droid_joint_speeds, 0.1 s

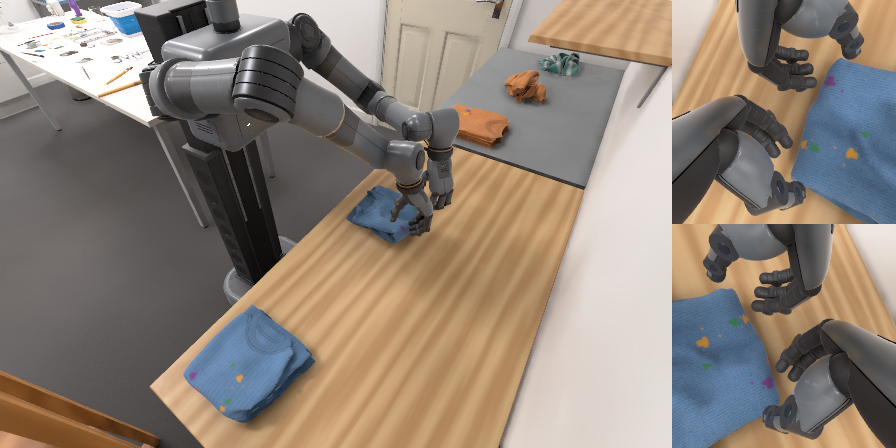R joints 107 29 -121 98 92 -37 62, 534 29 79, -34 -17 -92, 82 42 -38, 39, tips 17 19 123, 26 75 125, 6 75 124, -15 75 121. L joints 31 35 -33 103 46 -91 5, 548 151 80, -29 25 -92, -71 59 38, 40, tips 17 -19 123, 26 -75 124, 6 -75 125, -15 -75 121. Torso joints 672. Camera 719 -584 733, -38 57 -73, 85 53 -3

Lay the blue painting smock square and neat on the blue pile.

[-0.09, -0.07, 0.00, -0.12, -0.02, 0.01, -0.02, 0.52, 0.000, 0.000, 0.000, 0.000, 0.000, 0.000, 0.000, 0.000, 0.000, 0.000, 0.000, 0.000, 0.00, -0.03, -0.05, -0.10, -0.04, 0.08, -0.03, 0.53, 0.000, 0.000, 0.000, 0.000, 0.000, 0.000, 0.000, 0.000, 0.000, 0.000, 0.000, 0.000, 0.000]
